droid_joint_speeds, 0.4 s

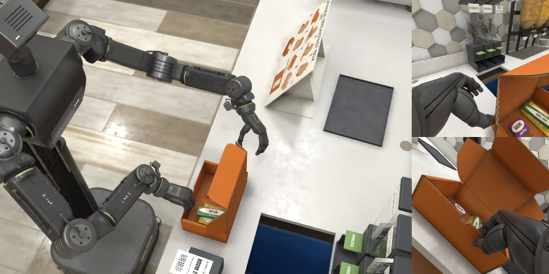R joints 57 29 -99 104 -1 -70 95, 507 -37 955, 27 3 -96, 96 9 28, 0, tips 13 33 104, 18 43 106, 4 42 106, -10 41 102, -23 42 92. L joints 45 25 -25 67 67 -62 8, 656 156 1074, -8 -58 -81, -98 19 -3, 51, tips 13 -7 105, 18 -71 106, 3 -71 105, -11 -71 102, -23 -74 91. Torso joints 890. Base. Camera 815 -641 2323, -20 53 -83, 95 32 -3

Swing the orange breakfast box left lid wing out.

[0.02, 0.02, 0.02, 0.06, 0.03, -0.03, -0.02, 0.99, -0.008, -0.074, 0.040, 0.003, 0.045, 0.022, -0.001, 0.021, 0.009, -0.001, 0.012, 0.005, -0.006, 0.011, 0.004, 0.00, 0.00, 0.00, 0.00, 0.00, 0.00, 0.00, 0.36, 0.000, 0.000, 0.000, 0.000, 0.000, 0.000, 0.000, 0.000, 0.000, 0.000, 0.000, 0.000, 0.000, 0.000, 0.000, 0.000, 0.000, 0.000, 0.000]
